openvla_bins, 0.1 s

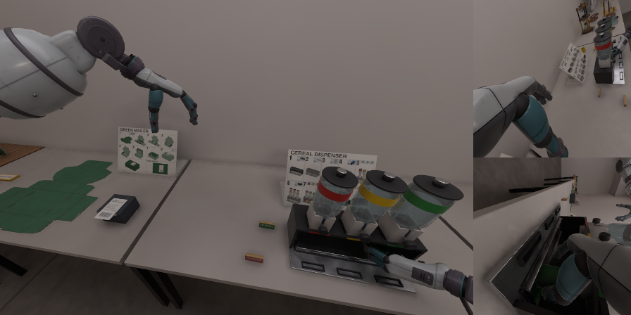R 546 355 602, 16 1 99, -98 -10 16, 49, tips 21 22 153, 29 91 155, 5 92 155. L -207 -116 533, -1 83 56, -82 31 -47, 110, tips 21 7 153, 30 -123 155, 6 -123 155. Base. Camera 685, 0 -83 -56

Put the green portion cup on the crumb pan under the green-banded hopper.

128 129 129 128 128 128 72 128 128 128 128 128 128 128 128 128 128 128 128 128 128 128 235 128 128 128 128 128 128 128 128 128 128 128 128
